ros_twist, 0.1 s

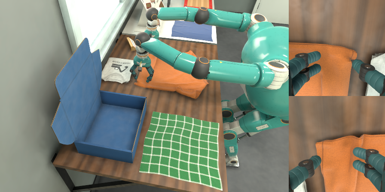R 692 -81 57, 0 0 -100, -100 -2 0, 51, tips 0 -34 145, 12 34 146, -12 34 146. L 692 189 57, 1 0 -100, 100 0 1, 50, tips 0 34 145, 12 -34 147, -12 -34 147. Base. Camera 514 1051 825, 13 -68 -72, -98 -20 1

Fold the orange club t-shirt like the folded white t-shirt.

right_twist: {linear: {x: -0.028, y: -0.022, z: 0.087}, angular: {x: 0.00, y: 0.00, z: 0.00}}
right_gripper: {position: 0.054}
right_thumb: {thumb_x: 0.000, thumb_y: 0.000, thumb_z: 0.000}
right_index: {index_x: 0.000, index_y: 0.000, index_z: 0.000}
right_middle: {middle_x: 0.000, middle_y: 0.000, middle_z: 0.000}
left_twist: {linear: {x: -0.037, y: 0.021, z: 0.081}, angular: {x: 0.00, y: 0.00, z: 0.00}}
left_gripper: {position: 0.054}
left_thumb: {thumb_x: 0.000, thumb_y: 0.000, thumb_z: 0.000}
left_index: {index_x: 0.000, index_y: 0.000, index_z: 0.000}
left_middle: {middle_x: 0.000, middle_y: 0.000, middle_z: 0.000}
cmd_vel: {linear: {x: 0.000, y: 0.000}, angular: {z: 0.00}}
